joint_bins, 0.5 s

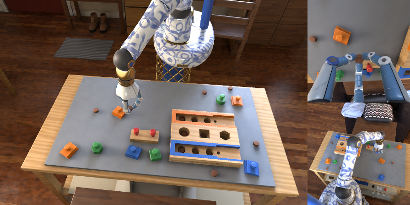R joints 0 47 -31 84 27 56 -94, 564 -185 117, 0 0 -100, 56 83 0, 18, tips 0 -16 146, 15 9 146, -15 8 146. Torso joints 538. Base. Camera 1152 -27 843, -65 -6 -76, -10 99 1

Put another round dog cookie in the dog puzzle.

128 128 128 128 128 128 128 6 128 128 128 128 128 128 128 128 128 128 128 219 128
